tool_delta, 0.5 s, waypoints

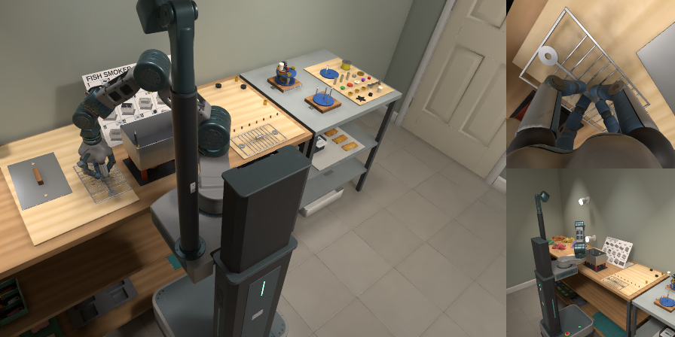R -470 1005 993, -1 100 0, -62 0 79, 30, tips 0 -23 156, 12 0 157, 0 26 157, -13 0 157. Base. Camera 1063, 6 68 73, 100 -9 0

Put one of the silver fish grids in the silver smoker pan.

R493523360501499509485t500517492i475500484m500474486r527500482 B500500500
